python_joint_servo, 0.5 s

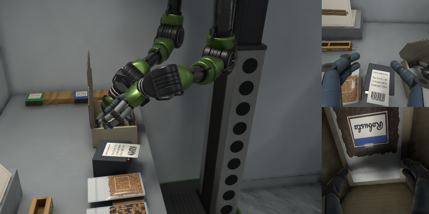R joints -51 5 78 -36 -62 -115, 403 92 832, 0 0 -100, -100 4 0, 117, tips 0 -68 145, 12 66 147, -12 66 146. L joints 44 -16 117 62 -106 32, 435 316 1019, 75 -13 -64, -17 -98 0, 65, tips 0 41 145, 12 -41 147, -12 -41 147. Torso joints 765. Base. Camera 465 1151 1463, -20 -87 -45, -98 21 3
right.servo_j([-0.896, 0.082, 1.362, -0.627, -1.079, -2.005])
right.gripper.move(0.117)
right.move_thumb(0.000, -0.068, 0.145)
right.move_index(0.012, 0.066, 0.147)
right.move_middle(-0.012, 0.066, 0.146)
left.servo_j([0.775, -0.278, 2.036, 1.082, -1.843, 0.558])
left.gripper.move(0.065)
left.move_thumb(0.000, 0.041, 0.145)
left.move_index(0.012, -0.041, 0.147)
left.move_middle(-0.012, -0.041, 0.147)
torso.move(0.765)
base.move(0.000, 0.000, 0.000)

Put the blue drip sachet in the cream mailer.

right.servo_j([-0.908, 0.066, 1.597, -0.592, -1.285, -2.144])
right.gripper.move(0.114)
right.move_thumb(0.000, -0.066, 0.145)
right.move_middle(-0.012, 0.065, 0.146)
left.move_thumb(0.000, 0.042, 0.146)
